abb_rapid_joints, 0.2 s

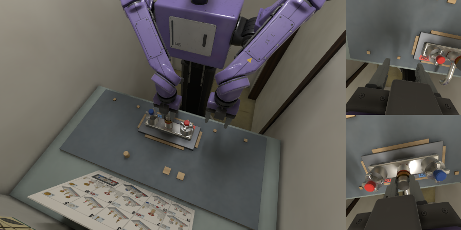R joints 141 -8 40 96 -9 -59 67, 443 23 140, 1 0 -100, 3 -100 0, 28. L joints 162 22 17 120 -17 -61 50, 427 212 188, 1 0 -100, 3 -100 0, 60. Torso joints 766. Base. Camera 798 199 744, -50 -22 -83, -38 92 -2
T_ROB_R: MoveAbsJ [141.2,-7.9,39.6,96.4,-8.6,-58.9,66.6], vmax, fine, tool0;
T_ROB_R: g_MoveTo 27.7;
T_ROB_L: MoveAbsJ [161.9,22.3,16.8,120.2,-17.0,-60.9,50.1], vmax, fine, tool0;
T_ROB_L: g_MoveTo 60.0;
Set_torso [765.8];
Set_base [0.0,0.0,0.0];

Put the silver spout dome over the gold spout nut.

T_ROB_R: MoveAbsJ [140.0,-8.4,39.2,96.0,-8.9,-58.3,66.3], vmax, fine, tool0;
T_ROB_R: g_MoveTo 18.1;
T_ROB_L: MoveAbsJ [161.6,22.4,16.8,119.7,-16.8,-61.3,49.9], vmax, fine, tool0;
Set_torso [764.8];
